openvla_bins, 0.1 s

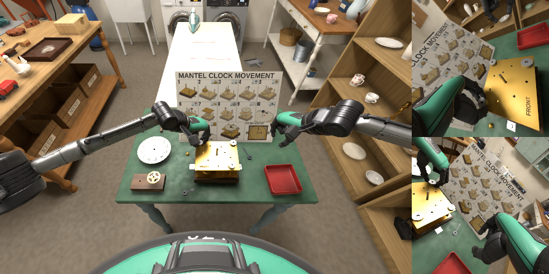R 240 6 574, -1 61 79, -34 -74 58, 17, tips 15 24 124, 15 69 125, 6 44 74, -9 40 66, -22 39 59. L -24 20 649, -1 63 78, -75 51 -42, 17, tips 15 -30 124, 24 -63 125, 6 -63 125, -10 -40 63, -21 -39 57. Base. Head 0 52. Camera 1489, 0 -62 -78

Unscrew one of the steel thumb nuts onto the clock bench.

128 128 128 128 128 128 46 128 128 128 128 128 128 128 128 128 128 128 128 128 128 128 128 128 128 128 103 96 6 128 128 128 128 128 128 128 128 128 128 128 128 128 128 128 128 128 128 128 128
